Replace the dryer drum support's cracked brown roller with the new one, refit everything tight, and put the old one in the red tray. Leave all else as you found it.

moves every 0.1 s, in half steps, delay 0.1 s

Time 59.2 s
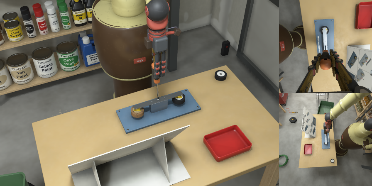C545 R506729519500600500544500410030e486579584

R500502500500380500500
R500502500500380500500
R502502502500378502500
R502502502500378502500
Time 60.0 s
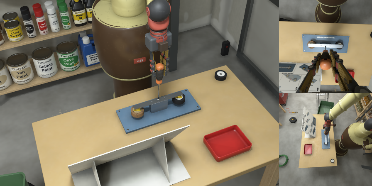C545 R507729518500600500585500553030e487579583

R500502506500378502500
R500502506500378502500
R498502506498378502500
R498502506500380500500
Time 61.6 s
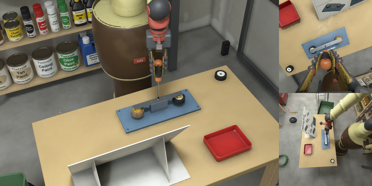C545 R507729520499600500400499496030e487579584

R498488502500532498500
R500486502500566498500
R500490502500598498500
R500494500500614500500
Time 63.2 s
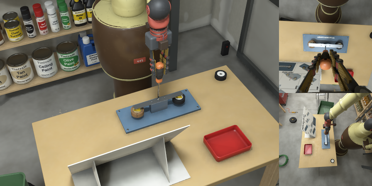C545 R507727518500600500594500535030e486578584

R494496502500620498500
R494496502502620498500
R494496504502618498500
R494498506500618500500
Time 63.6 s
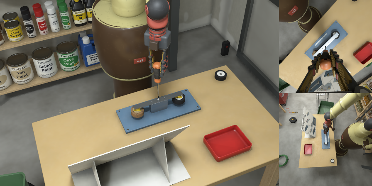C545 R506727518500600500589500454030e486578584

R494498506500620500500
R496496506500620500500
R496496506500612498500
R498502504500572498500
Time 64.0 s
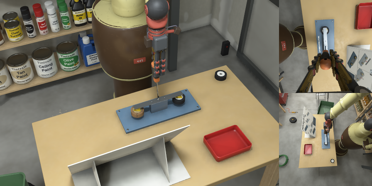C545 R506727519500600500526500403030e486578585

R498508502
R498508500500492500500
R498508500498468500500
R498508500498432500500
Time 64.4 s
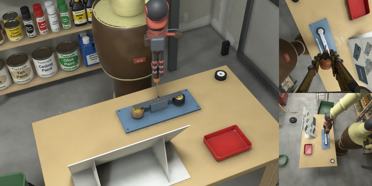C545 R506728519500600501510501400030e486578584

R498508498498402500500
R500508498498384500500
R500508498498378500500
R500508500498378500500
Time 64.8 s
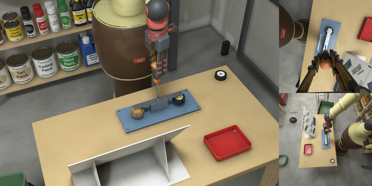C545 R506728519500600501569501428030e486579583

R502508500498378500500
R502508502498378500500
R502508502498378498500
R502508504498380498500
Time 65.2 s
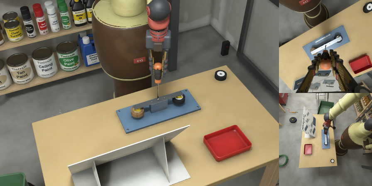C545 R507728518499600501600501503030e487579583

R502508504500380498500
R502508506500378498500
R502508506500378500500
R500508508500378500500
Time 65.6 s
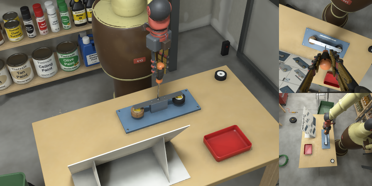C545 R507728518499600500565500576030e487579583

R500508508500378500500
R498508510500378500500
R496508510500378500500
R496508508500378500500
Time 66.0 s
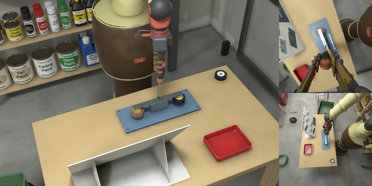C545 R508728519500600500487500599030e487579584

R494508508500378500500
R494508508500378502500
R494508508500380502500
R494508506500380502500
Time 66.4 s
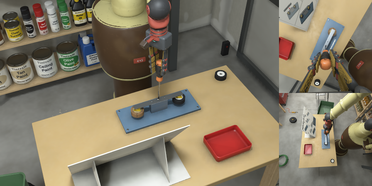C545 R508728520500600500418500557030e487578584

R492508506500386502500
R494508504498424500500
R494508504498466500500
hold
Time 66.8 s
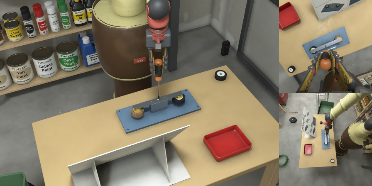C545 R507728520500600500400500497030e486578584

hold
R498500506500512500500
R498492508500532500500
R500490506500566500500
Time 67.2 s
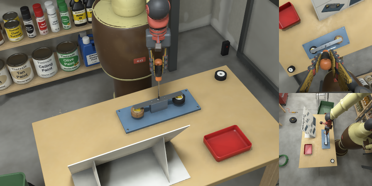C545 R507728520500600500400500502030e486578585

R502490502500596500500
R502494500500614500500
R502496498500618498500
R502498496500620498500
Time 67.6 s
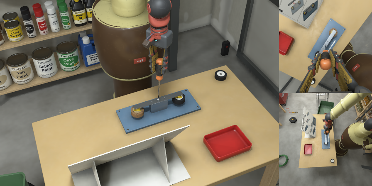C545 R508727521500600500423500564030e486578586

R500498496500620498500
R498496496500620500500
R498496494500618498500
R496496494500618498500
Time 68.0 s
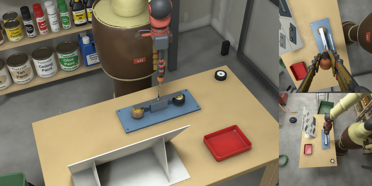C545 R508727519500600500496500600030e487578585

R494498496500618498500
R494496498502620500500
R494496498502620498500
R492496498500620498500
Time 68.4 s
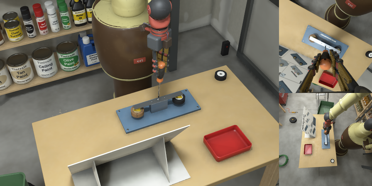C545 R508727518500600500571500570030e487578584

R490498498500618498500
R490498500500618500500
R490496502500618500500
R490496504500620500500
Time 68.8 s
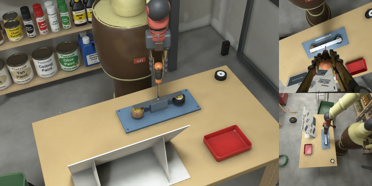C545 R507727518500600500600500495030e486578584

R492496506500620498500
R492498506500620498500
R494496506500618498500
R494496508500618498500
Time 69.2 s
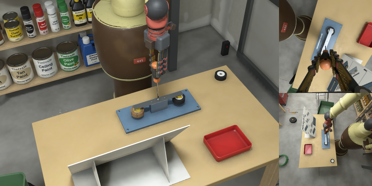C545 R505727518500600500563500422030e486578584

R496498508500610500500
R496504506500572500500
R498508502
R498508500500494500500
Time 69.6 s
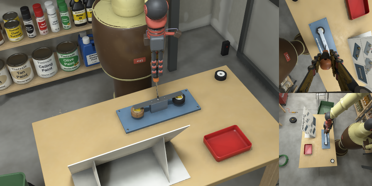C545 R505728519500600500505500400030e486578585

R498504500500470500500
R498502498500434500500
R498502498500402502500
R500502496500384502500
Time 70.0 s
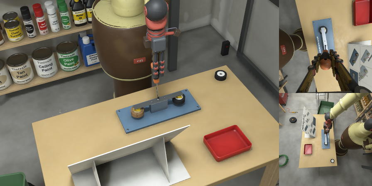C545 R505729519500600500535500406030e486578584

R502502498500380502500
R502502498500378500500
R502502500500378500500
R502502502500378500500
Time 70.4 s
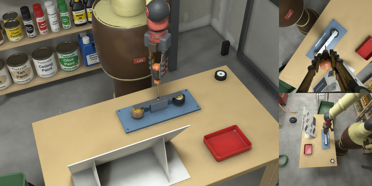C545 R506729518500600501593500463030e486579583

R504502502498380500500
R504502504498380500500
R504502504500380500500
R502502506500378500500
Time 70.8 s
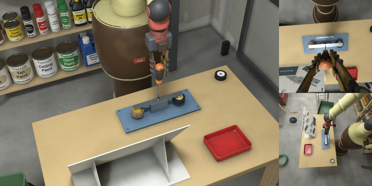C545 R507729518500600500590500543030e487579583

R502502506500378500500
R502502508498380500500
R500502510498380500500
R498502510500380500500
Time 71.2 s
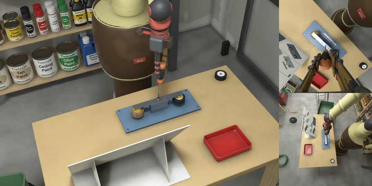C545 R508729519499600500528500596030e487579583

R498502508500378500500
R496502508500378500500
R496502508500378500500
R494502508500380500500
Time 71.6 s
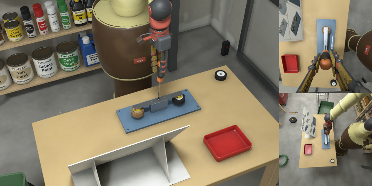C545 R508728520500600500448500585030e487579584

R492502508500380500500
R492502506500380500500
R492502506500386500500
R494502504500424500500
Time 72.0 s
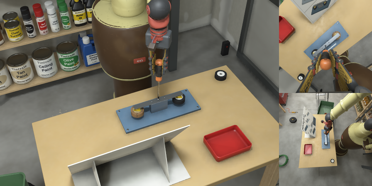C545 R507728521500600500402500519030e487578585

hold
hold
hold
R498494504500512500500
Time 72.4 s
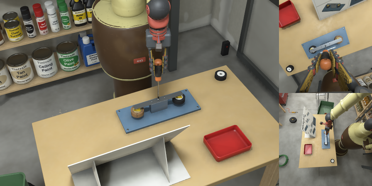C545 R507728521500600500400500496030e486578585

R500488504500530498500
R502486502500566498500
R502490500500598498500
R502494498500616500500
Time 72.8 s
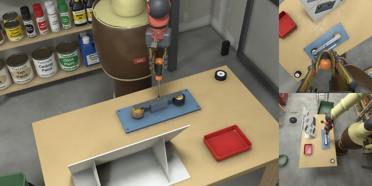C545 R507727521500600500404500528030e486577586

R502496498502618498500
R502496496500618498500
R500498496500618498500
R498496496500618500500
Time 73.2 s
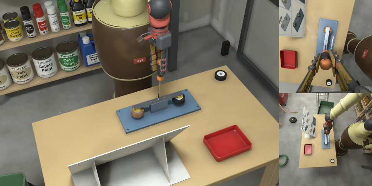C545 R508727520500600500456500590030e486578585

R498496496500620500500
R496496494500620498500
R496498494500618498500
R494498496500618498500
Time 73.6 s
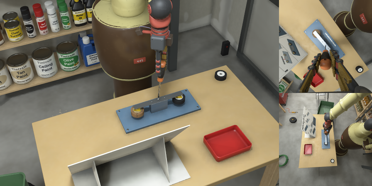C545 R508727519500600500537500593030e487578585

R492496498500618500500
R490496498500620498500
R490496500500620498500
R490498500500620498500
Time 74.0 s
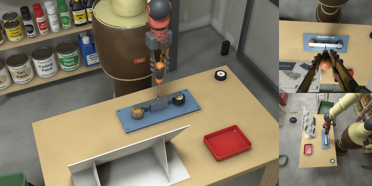C545 R507727518500600500594500535030e486578584

R490496502500618498500
R492496504500618498500
R492496506500618498500
R492498506502620500500
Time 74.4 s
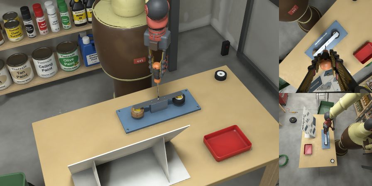C545 R506727518500600500589500455030e486578584

R492496506502620498500
R494496506500620498500
R496498508500610500500
R498504508500572500500
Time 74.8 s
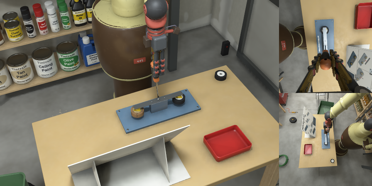C545 R505727519500600500526500403030e485578585

R498508504
R498508500500492500500
R498504500500468500500
R498502498500434500500
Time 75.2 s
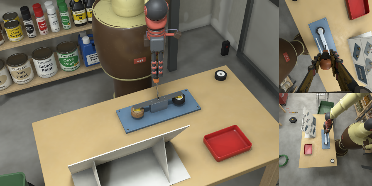C545 R505728519500600500510500401030e486578584

R498502498500402500500
R500502496500384502500
R502502496500380502500
R504502498500378502500
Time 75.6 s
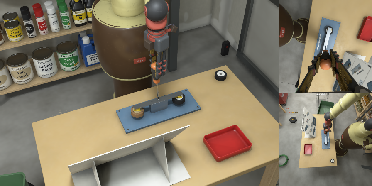C545 R506728518500600500569500428030e486579583

R502502500500378500500
R502502502498378500500
R502502502500380500500
R504502504500380500500
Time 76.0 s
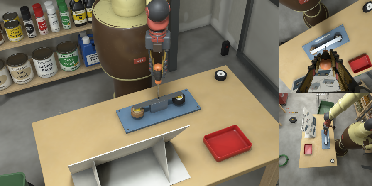C545 R507728518500600500600500504030e486579583

R504502504500380500500
R502502506500378500500
R502502508500378500500
R502502510498380500500
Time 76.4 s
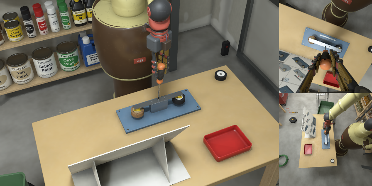C545 R508728518500600500564500576030e487579583

R500502510498380500500
R498502508500378500500
R498502508500378500500
R496502508500380500500
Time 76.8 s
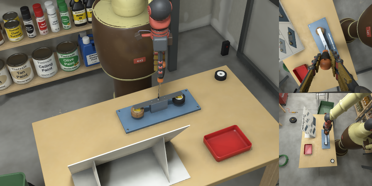C545 R508728519500600500487500599030e487579584

R494502510498380500500
R494502508498378500500
R492502508500378502500
R492502504500380502500
